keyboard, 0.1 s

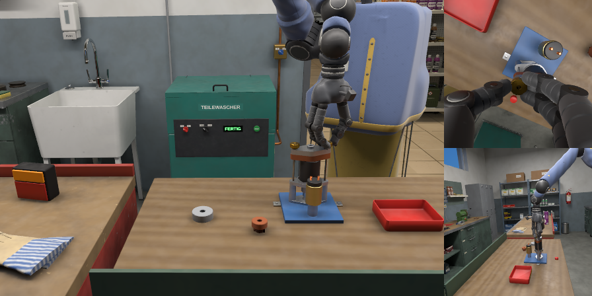R 292 373 1071, 0 100 0, -93 0 -38, 13, tips 0 -20 176, 15 15 178, -15 15 177. Base. Camera 578, -1 34 94, 100 2 0

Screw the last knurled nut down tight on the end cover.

> e11 x13
